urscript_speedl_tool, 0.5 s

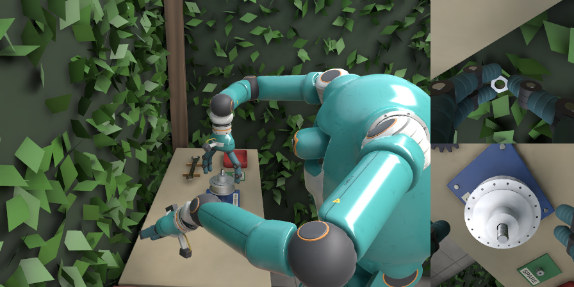R 18 540 1034, 0 100 -1, -78 1 63, 105, tips 0 -62 146, 12 60 147, -12 61 147. L -170 559 742, -63 61 48, -71 -22 -67, 6, tips 0 13 145, 12 -9 147, -12 -12 146. Base. Camera 652, 0 39 92, 100 1 0

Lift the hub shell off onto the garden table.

speedl(in_tool([0.000, 0.000, 0.066, 0.00, 0.00, 0.00]), a=5) # right
rq_move(110) # right
set_thumb([0.000, 0.021, 0.001]) # right
set_index([0.000, -0.040, 0.001]) # right
set_middle([0.000, -0.037, 0.001]) # right
speedl(in_tool([0.000, 0.000, 0.000, 0.00, 0.00, 0.00]), a=5) # left
rq_move(255) # left
set_thumb([0.000, 0.000, 0.000]) # left
set_index([0.000, 0.000, 0.000]) # left
set_middle([0.000, 0.000, 0.000]) # left
set_base([0.000, 0.000, 0.000])
